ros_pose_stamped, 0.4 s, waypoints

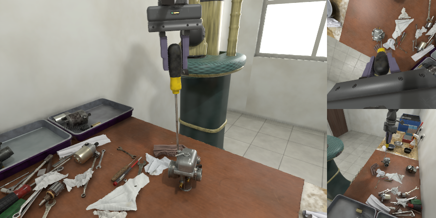R 548 238 347, -1 3 -100, 69 -72 -3, 33. Camera 924 500 437, -71 -57 -41, -61 79 -3
pose: {position: {x: 0.5479, y: 0.2382, z: 0.3466}, orientation: {x: -0.928, y: -0.373, z: -0.001, w: 0.014}}
gripper: {position: 0.0331}

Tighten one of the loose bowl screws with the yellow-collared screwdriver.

pose: {position: {x: 0.5465, y: 0.2399, z: 0.3462}, orientation: {x: -0.996, y: -0.084, z: 0.001, w: 0.013}}
gripper: {position: 0.0235}
